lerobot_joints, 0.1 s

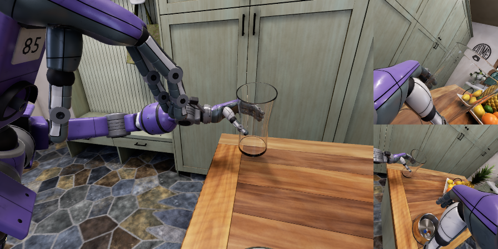R joints 58 128 23 104 128 -89 25, 330 -314 358, 0 0 -100, 100 0 0, 96, tips 15 -12 123, 21 106 124, 4 106 125, -13 107 122. L joints 105 16 -63 73 24 -26 106, 746 -87 158, 37 -87 -32, -91 -28 -29, 81, tips 13 6 124, 20 -90 125, 4 -90 126, -13 -90 122. Torso joints 345. Camera 306 -535 441, 38 82 -42, 89 -45 -7
{"right_j1.pos": 58.3, "right_j2.pos": 128.3, "right_j3.pos": 23.0, "right_j4.pos": 104.0, "right_j5.pos": 128.4, "right_j6.pos": -88.6, "right_j7.pos": 25.1, "right_grip.pos": 100, "right_thumb_x.pos": 14.9, "right_thumb_y.pos": -12.0, "right_thumb_z.pos": 123.1, "right_index_x.pos": 21.1, "right_index_y.pos": 105.6, "right_index_z.pos": 124.2, "right_middle_x.pos": 3.9, "right_middle_y.pos": 106.3, "right_middle_z.pos": 125.3, "right_ring_x.pos": -12.6, "right_ring_y.pos": 106.7, "right_ring_z.pos": 121.6, "left_j1.pos": 105.2, "left_j2.pos": 16.5, "left_j3.pos": -63.0, "left_j4.pos": 73.0, "left_j5.pos": 24.2, "left_j6.pos": -26.1, "left_j7.pos": 106.1, "left_grip.pos": 85, "left_thumb_x.pos": 12.9, "left_thumb_y.pos": 6.5, "left_thumb_z.pos": 124.4, "left_index_x.pos": 20.1, "left_index_y.pos": -89.6, "left_index_z.pos": 125.5, "left_middle_x.pos": 3.5, "left_middle_y.pos": -89.8, "left_middle_z.pos": 125.9, "left_ring_x.pos": -12.7, "left_ring_y.pos": -89.9, "left_ring_z.pos": 122.1, "t1.pos": 344.7}

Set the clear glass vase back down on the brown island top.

{"right_j1.pos": 58.5, "right_j2.pos": 128.2, "right_j3.pos": 23.0, "right_j4.pos": 104.1, "right_j5.pos": 128.4, "right_j6.pos": -88.7, "right_j7.pos": 25.2, "right_grip.pos": 100, "right_thumb_x.pos": 14.9, "right_thumb_y.pos": -12.0, "right_thumb_z.pos": 123.1, "right_index_x.pos": 21.1, "right_index_y.pos": 105.6, "right_index_z.pos": 124.3, "right_middle_x.pos": 3.9, "right_middle_y.pos": 106.3, "right_middle_z.pos": 125.3, "right_ring_x.pos": -12.6, "right_ring_y.pos": 106.7, "right_ring_z.pos": 121.6, "left_j1.pos": 104.3, "left_j2.pos": 17.4, "left_j3.pos": -62.1, "left_j4.pos": 71.8, "left_j5.pos": 28.8, "left_j6.pos": -25.8, "left_j7.pos": 107.5, "left_grip.pos": 69, "left_thumb_x.pos": 16.0, "left_thumb_y.pos": -37.7, "left_thumb_z.pos": 125.4, "left_index_x.pos": 21.0, "left_index_y.pos": -61.3, "left_index_z.pos": 122.5, "left_middle_x.pos": 4.1, "left_middle_y.pos": -76.0, "left_middle_z.pos": 123.9, "left_ring_x.pos": -12.2, "left_ring_y.pos": -83.4, "left_ring_z.pos": 122.1, "t1.pos": 344.9}
